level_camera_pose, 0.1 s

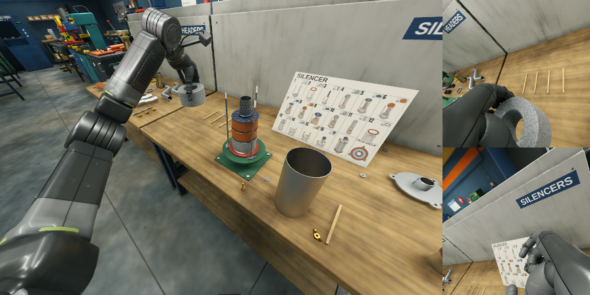R 480 56 264, -69 35 63, 67 0 74, 29, tips 16 16 107, 16 77 108, 6 44 74, -10 40 66, -21 39 59. L -120 215 578, 0 100 0, -11 0 -99, 92, tips 16 10 124, 21 -97 125, 4 -98 125, -13 -96 121, -28 -91 109. Base. Head 23 32. Camera 505, -4 66 75, 100 7 0
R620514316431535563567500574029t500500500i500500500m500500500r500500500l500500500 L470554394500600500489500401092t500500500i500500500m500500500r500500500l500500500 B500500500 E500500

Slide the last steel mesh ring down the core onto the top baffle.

Rt500501500 L479544391500600500488500401077t499474504i499516501m501512500r501506501
